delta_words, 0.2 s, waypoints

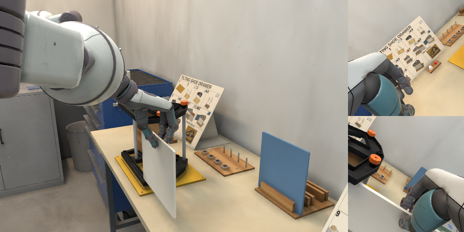R -47 318 798, 11 99 6, 89 -13 43, 1, tips 22 47 153, 34 68 154, 9 67 154. L -346 210 1446, 0 100 0, -99 0 -17, 20, tips 21 -38 153, 34 -78 155, 9 -78 154. Base. Camera 547, 0 30 96, 100 1 0

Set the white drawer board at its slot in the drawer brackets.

R left 2 up 1 away 4 close 1t502520493i498491496m499491496 L right 0 open 1t500500501i500500500m500500500 B500500500
